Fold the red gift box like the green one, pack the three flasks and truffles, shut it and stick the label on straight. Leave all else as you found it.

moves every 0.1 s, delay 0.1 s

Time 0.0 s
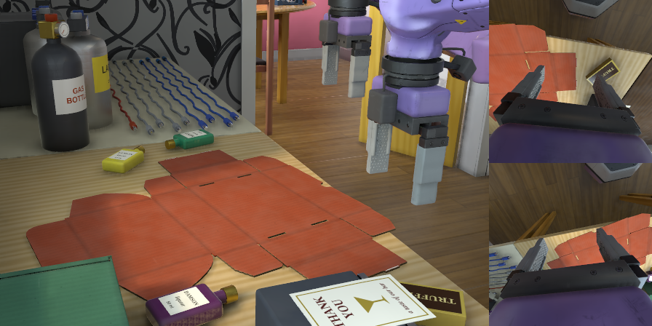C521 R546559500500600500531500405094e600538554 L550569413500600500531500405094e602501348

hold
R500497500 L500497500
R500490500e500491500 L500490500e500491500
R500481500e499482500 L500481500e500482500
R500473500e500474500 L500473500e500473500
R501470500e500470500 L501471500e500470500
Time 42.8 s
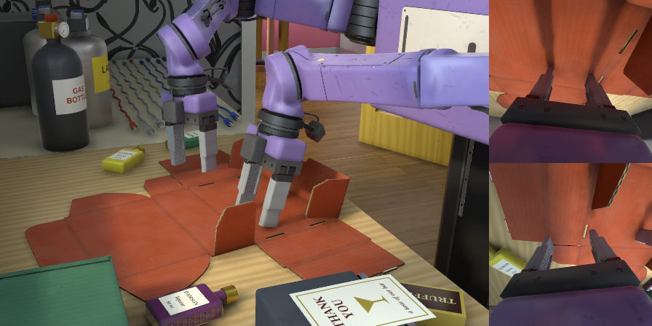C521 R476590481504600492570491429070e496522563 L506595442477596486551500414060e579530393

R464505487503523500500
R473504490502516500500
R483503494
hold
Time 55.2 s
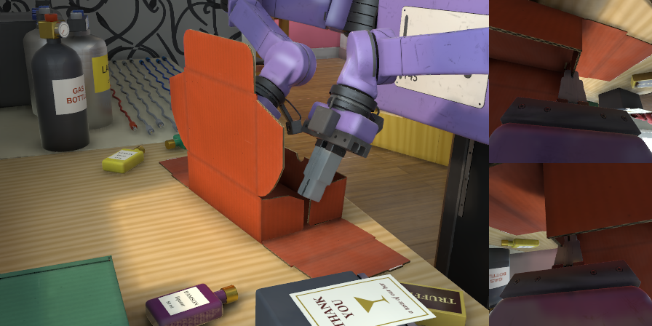C521 R487585478438569462552500415002e499522575 L523584432464590474558500419002e595520383

hold
hold
hold
hold
R500511500503500496518
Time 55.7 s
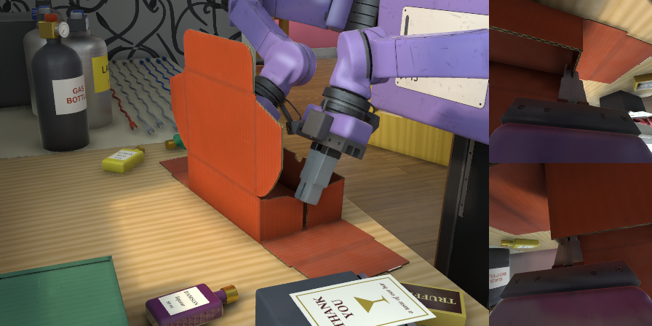C521 R487585478438568462552500415002e499522575 L523584432464590474558500419002e596521382

hold
R498506499502500497500
hold
R500493501502500496500
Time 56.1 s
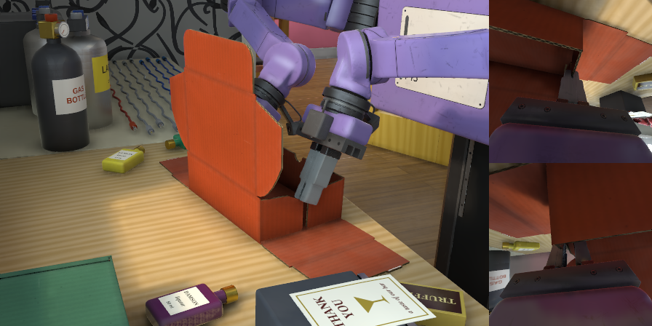C521 R488586478440571464552501415020e499522574 L523584432464590475558500419002e596521382

R502471505505500491500
R501457513505499486500 L499509499
R497457525503499480500
R491471535499498477480
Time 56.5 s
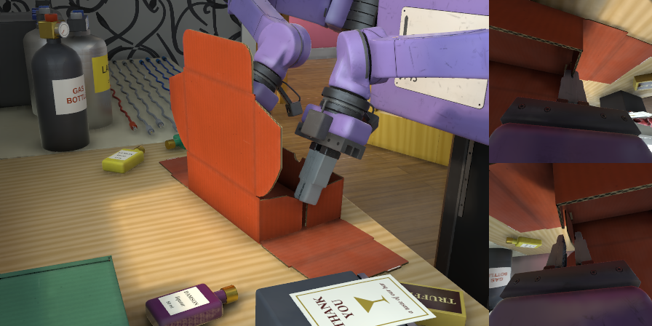C521 R488576483451581467552497415020e502517580 L523584432464590475558501418002e596521382

R484485540496497475500
R480494541494495475500
R479499541493495475500
R478501540493494475500
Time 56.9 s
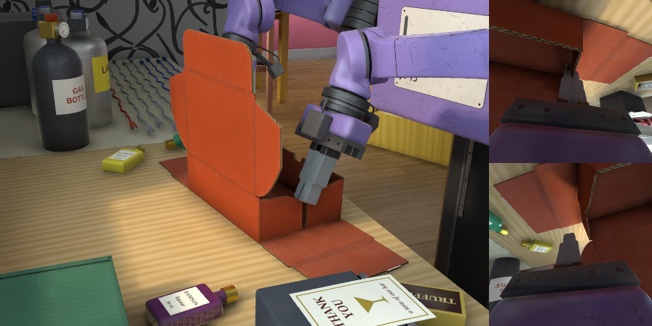C521 R483573494472588462553481417000e511523597 L523584432464590475558500418002e596521382

R478502540493495475500
R477502540493494475500 L500509498503500499500
R477502540493494475500 L501510497507500502500
R479502537493494476500 L502510495511500504500
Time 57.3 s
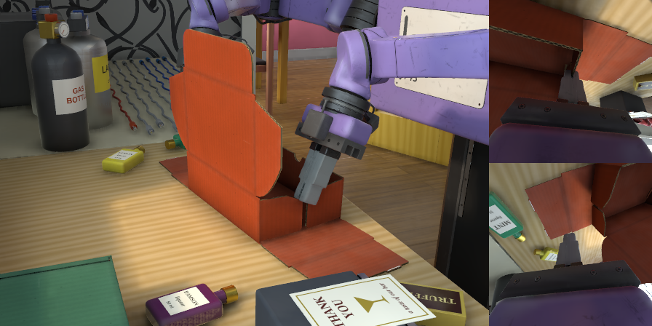C521 R476573506498589455550462422000e518529605 L523584432463590476558502418002e597521382

R483503529492493476500 L502510494514500506500
R488503520492493477500 L503510494515500506500
R493503511491492477500 L502511494515500506500
R495502505492493481500 L502511494514500506500e530521489
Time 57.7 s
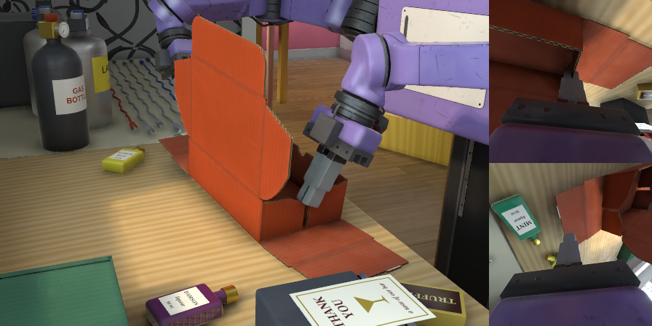C521 R472574514523582448544444430000e517529604 L524584430455589488557518420002e606526377

L502511495514500506500
R498501500497497494500 L502510496512500504500
L501510497
L500509499505500500500
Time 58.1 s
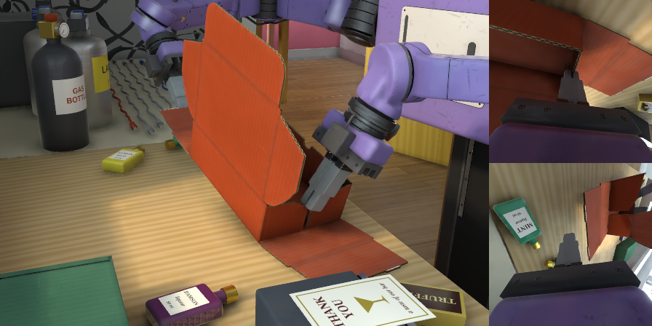C521 R472574515534577445541436435000e515528602 L525585429449586499555531423002e615530374

hold
hold
hold
hold
hold
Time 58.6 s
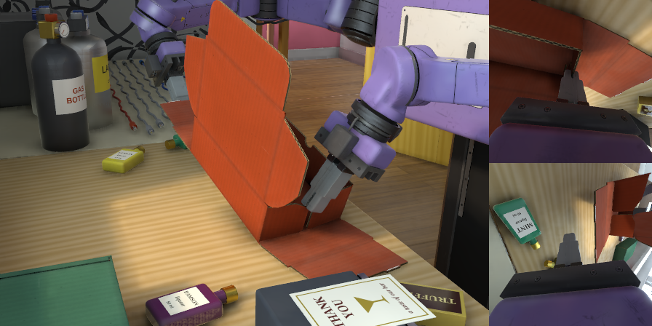C521 R472574515534577445541436435000e515528602 L525585429449586500555533423002e616530374

hold
R499501500
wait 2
R506505488
R513510477
R519518468e493504494
R519523467e492504492 L499508501500501498500
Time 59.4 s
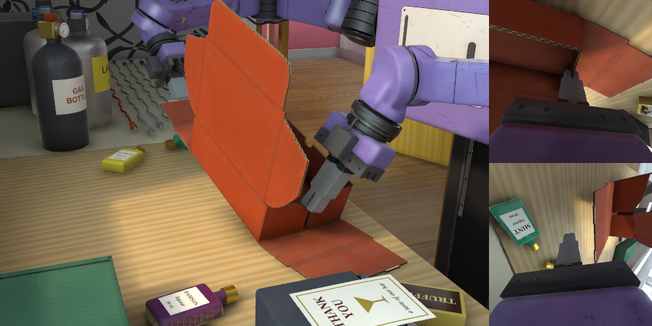C521 R474576512534577445541436435000e514528601 L525585429449586500555533423002e616530374

R515521473e493502492 L498508503497501496500
R510516481e495501495 L497507504492500493500
R506508489 L496507507487500490500
R503502493500501500500 L495507508483500487500
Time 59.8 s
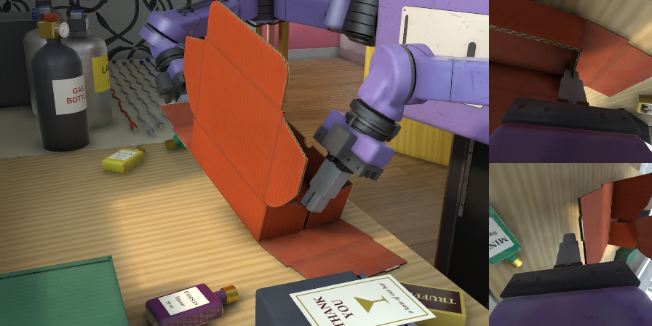C521 R479581504534577446541436435000e512529599 L525585429452587496556527422002e611528375

R503496493499502502500 L494507509481501487500
R505491490497504503500 L495507508482501488500e453483523
R508485485496505505500 L496508506487501491500e466489518
R511481479496506506522 L498508503e479496512
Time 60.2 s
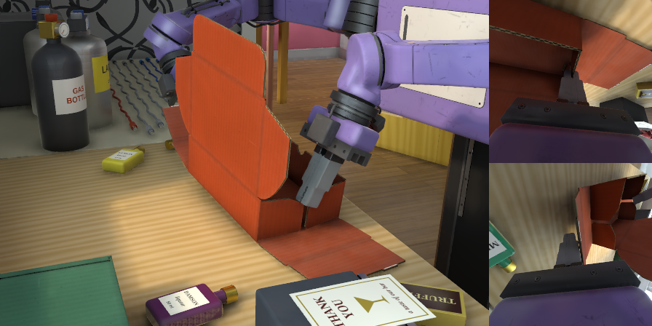C521 R481580501530576443540436435000e513529600 L523584432463590478558504419002e598522381

R515481473496506506500 Le490502505
R518484468496506506522 L500509500499500498500
R521492464497505505500
R522498463498504504514
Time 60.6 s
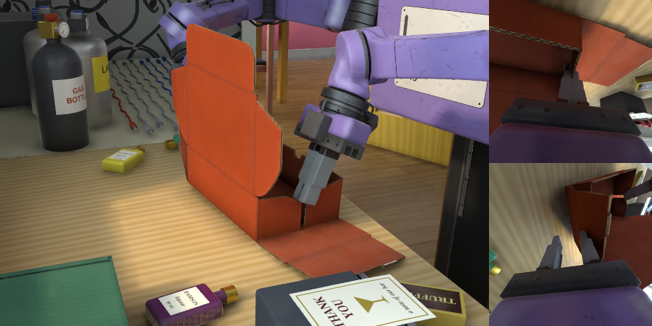C521 R485575494522576439540436435040e513528600 L523584432464590476558501419002e596522382

R522506464
R520512466
R518517470499500500500
R516519474500500500500
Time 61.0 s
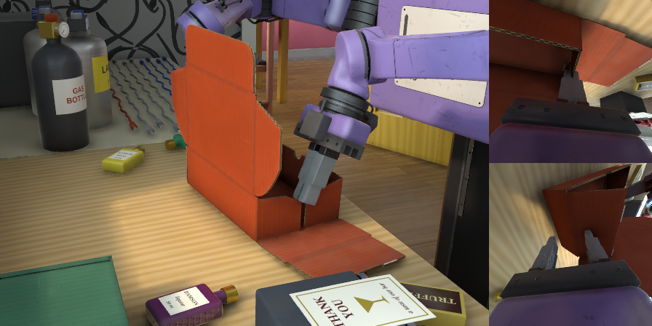C521 R492577482518576437540436434053e509526595 L523584432464590476558501419002e596522382

R512517480506500504500
R506513488513501509500
R502508493518501513500
R501506495521501515500
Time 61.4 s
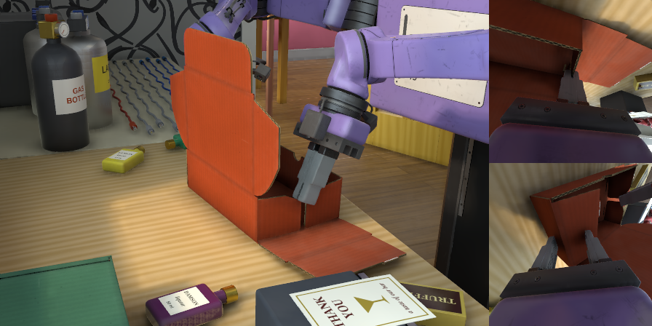C521 R495580478514581442543443430054e506522589 L523584432464590475558500419002e595521382

R500506497522501516500e488474467
R499506498523501516488e489472464
R498507500523501515500e490473460
R499505499522500514500
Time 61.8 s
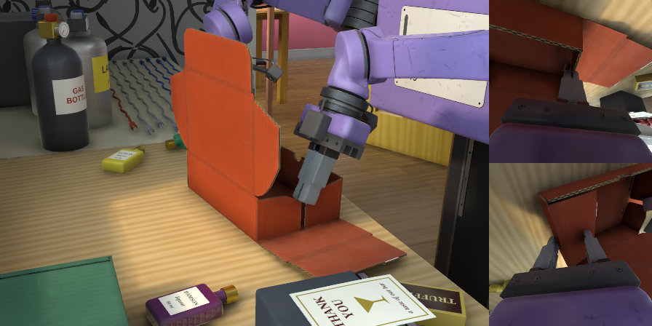C521 R495582478499593463550468419043e502514579 L523584432464590475558500419002e596522382

R498505500523500514500
R497505501523500514500
R496504503524500515500
R495505504524500515488e503474449
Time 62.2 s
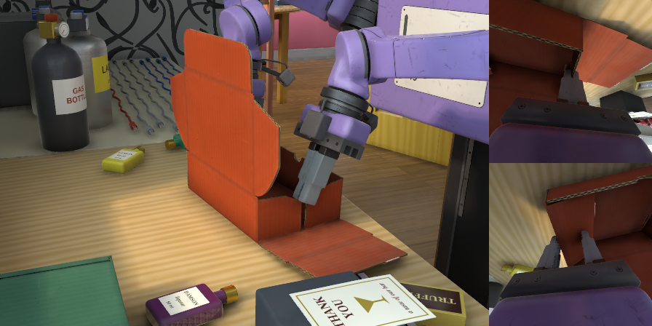C521 R495583478483598488553499415042e501504564 L523584432464590475558500419002e595521382

R495505505524500515500e506477448
R494504506523500514500
R497503503517500510500
R497502502
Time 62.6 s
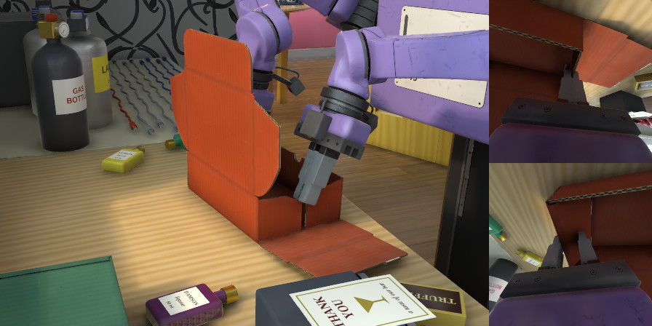C521 R494584480468594511550527418031e503497550 L523584432464590475558500419002e595521382

hold
hold
hold
hold
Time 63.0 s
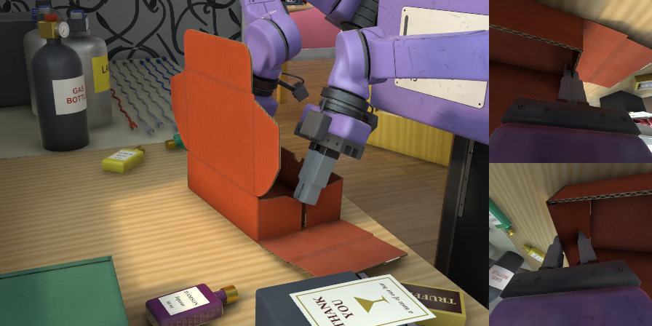C521 R494584480466593514550530419031e504496547 L523584432464590475558500419002e595522382

hold
R499500499499500499494
R499500499498501498490
R499500499496501497490
R500500499496501497500
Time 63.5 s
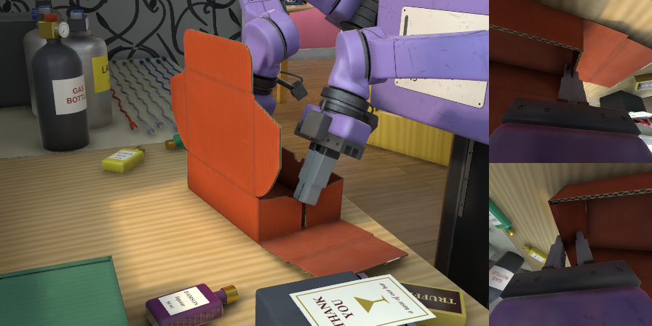C521 R493584480467594512549528418023e503497549 L523584432464590475558500419002e596522382

R500500499497500497500
R500500499498500498496
hold
R500501499500500499490
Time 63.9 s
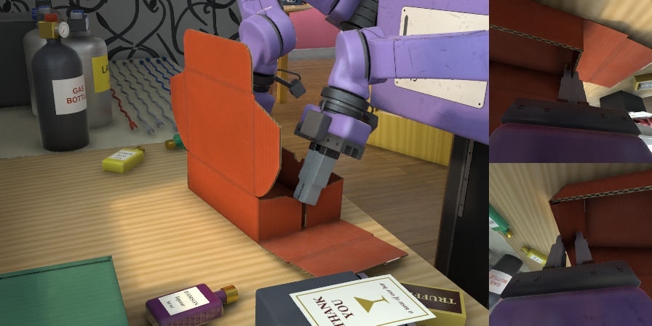C521 R493583481469595509550524417022e503497552 L523584432464590475558500419002e596522382

hold
R500501499501500500490
R500501499498500498490
R500500499494500495490
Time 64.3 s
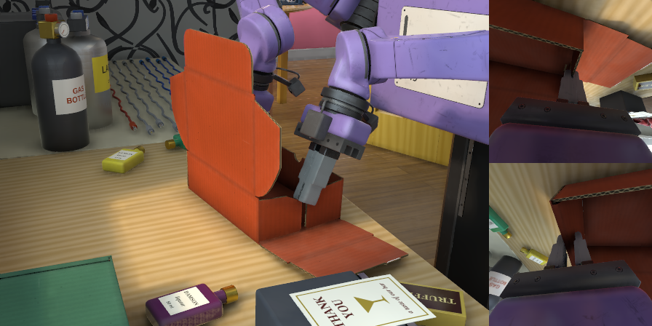C521 R493583481471596506550520416018e503498553 L523584432464590475558500419002e596522382

R500500499490500493500e495514527
R500500499487500492492
R501500498487500491493
R502500497487500491495
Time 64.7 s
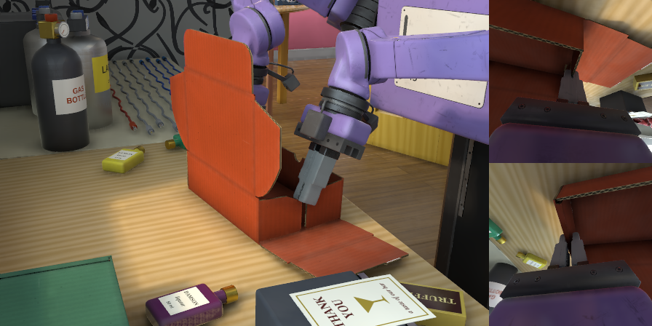C521 R493583481479598493551504414009e501503563 L523584432464590475558500419002e596522382

R502500497491500494495
R502500497495500496500
hold
hold
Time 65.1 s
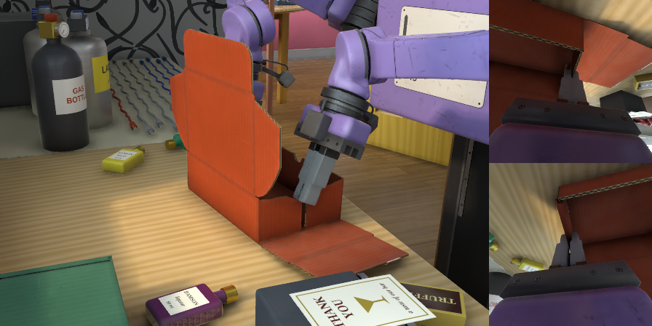C521 R493583481482598488551499414008e501505568 L523584432464590475558500418002e596522382

hold
R501501498505500502500
R500502498511500506500
R500504499518500510500e502480458
R500506499522500512500e504479448
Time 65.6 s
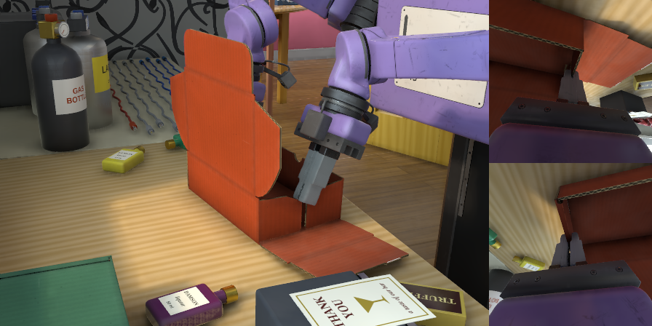C521 R493583481478597495551507414009e502502563 L523584432464590475558500418002e596522382

R499507500523500513500e506480443
R499508500522499512495e508483445
R500508500516499509494e507489459
R500508499510499506494
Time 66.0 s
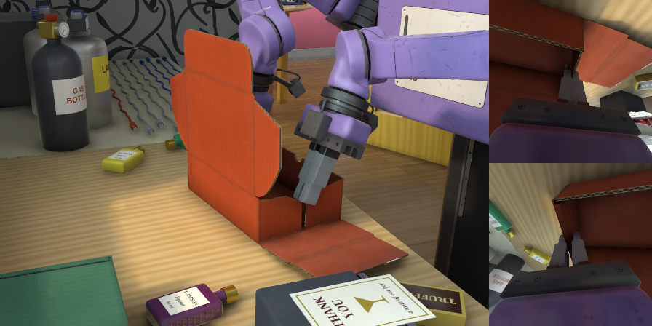C521 R493583481466593515548531418014e504496548 L523584432464590475558500418002e595522382

R500507499506499503493
R500507499503499501493
R500507499503499501493
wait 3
R500505499
R500503498503499501510
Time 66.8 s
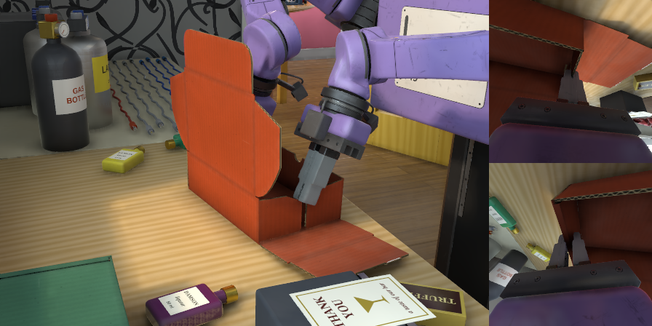C521 R493583481465592517548533419014e504496547 L523584432464590475558500418002e596522382

R500502498503499501508
hold
hold
R499498499500500500500
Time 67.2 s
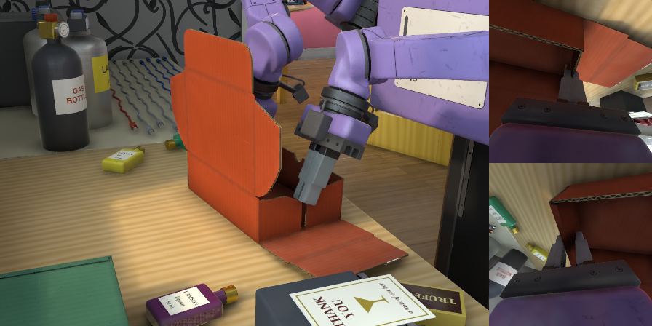C521 R493584481464591519548536420022e505496545 L523584432464590475558500418002e596522382

R500489498495500497500
R502479495489500493500
R505478489485501489500e495506536
R508485485483501486500e493512532
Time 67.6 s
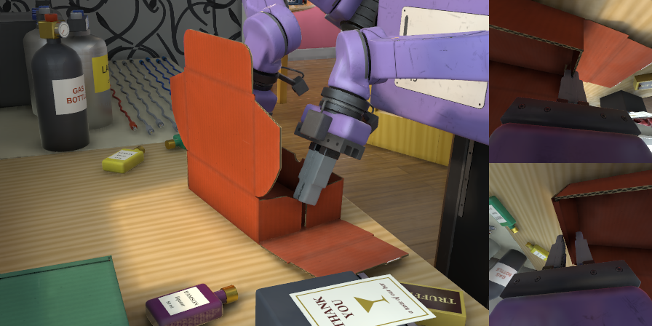C521 R494579480469594511550526417022e504495551 L523584432464590475558500418002e596522382

R507497485482501485500e490520531
R504506490482500486500e491523532
R501512495487500490500e492521526
R500514498
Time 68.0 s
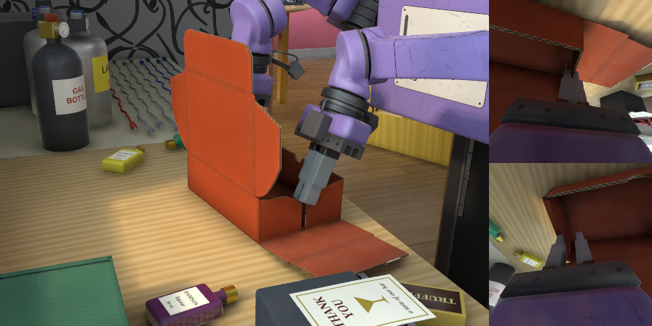C521 R496578477483598494551504414022e502501560 L523584432464590475558500418002e596521382

R499513499
R499513500499500499500
hold
R499512500
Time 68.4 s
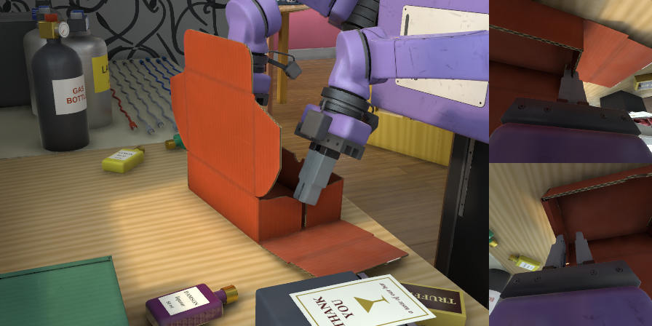C521 R496579476484598492551501414022e501502562 L523584432464590475558500418002e595522382

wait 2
R498502500
R497494501
R494493506
R491496511
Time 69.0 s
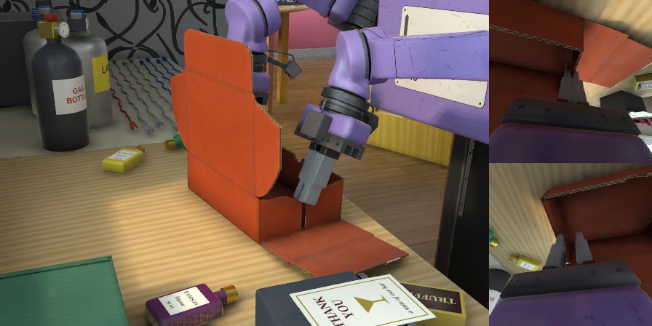C521 R496578477485598492551501414022e502502562 L523584432464590475558500418002e596522382

R492508511
R494518508e496512507
R497520503
R498517501
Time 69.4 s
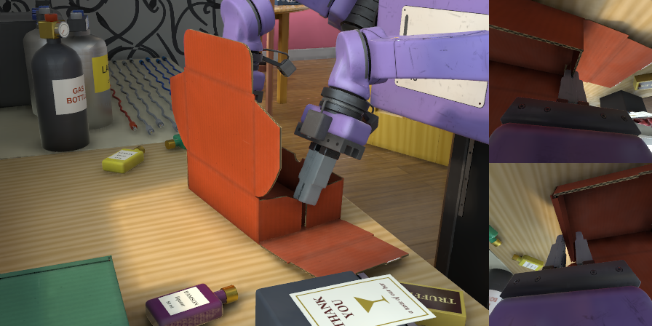C521 R494579479484598491551500414022e502503565 L523584432464590475558500418002e595522382

R498517501500500499478
hold
hold
hold
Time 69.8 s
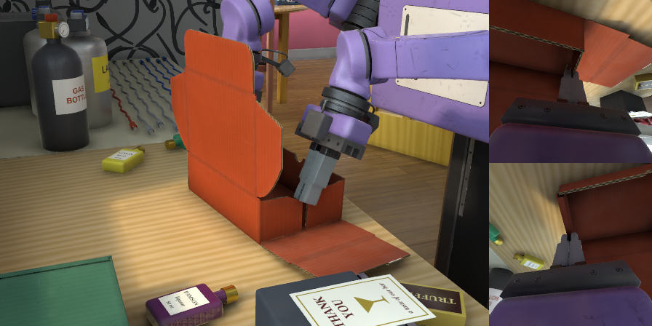C521 R493579480484598491552501414005e502504566 L523584432464590475558500418002e596522382

R501518497
R501520497
R501521497
R501521497500500498500
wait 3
L501506497
L502503494501499498518
L502502493
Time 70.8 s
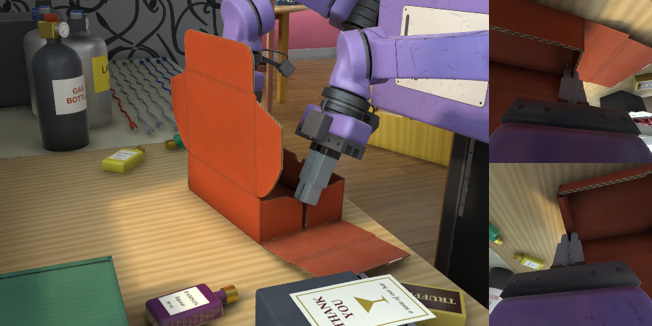C521 R493579480484598491552501415005e502504566 L524584432464590475558500418013e596522382

hold
hold
L498499497501501499500
L501486500505504498500
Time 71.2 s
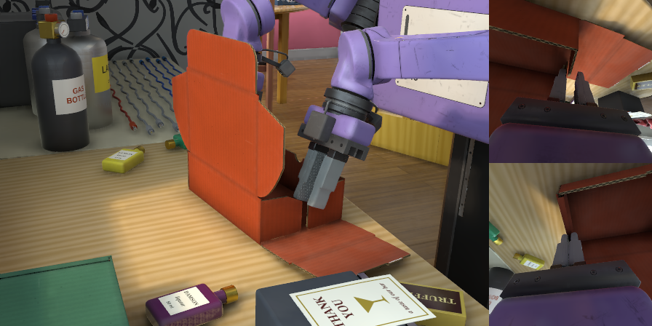C521 R493579480484598491552501415005e502504566 L524584431465591475558500419020e597522381

L505472499510507497500
L509467488515507497500e540500483
L514472474519506498480e557510478
L518483460522504500500e569521478
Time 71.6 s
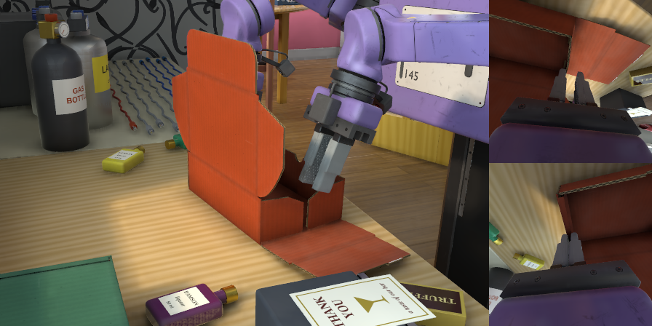C521 R493579480484598491552501415005e502504566 L527575429466593489553509415015e607521377

L523493451523503501500
L525500446523503502500
L527503444523503503500
R499521499495501496500 L528505443523503503500
